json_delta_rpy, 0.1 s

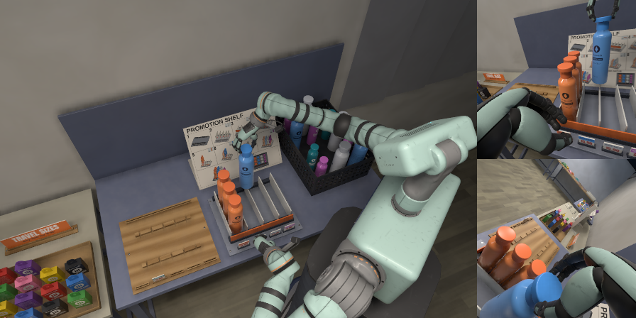R 541 -104 340, -1 0 -100, 51 86 -1, 38, tips 14 13 104, 21 63 105, 6 64 105. L 291 107 225, 8 -57 -82, -99 -16 1, 13, tips 13 -27 104, 20 -52 106, 6 -52 105. Base. Camera 48 576 1348, 38 -49 -79, -80 -60 -1

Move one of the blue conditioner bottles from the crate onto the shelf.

{"right": {"position": {"x": 1.9, "y": 8.5, "z": -7.9}, "rotation": {"roll": -0.1, "pitch": -0.4, "yaw": 4.9}, "grip": 0.29}, "left": {"grip": 0.15}}
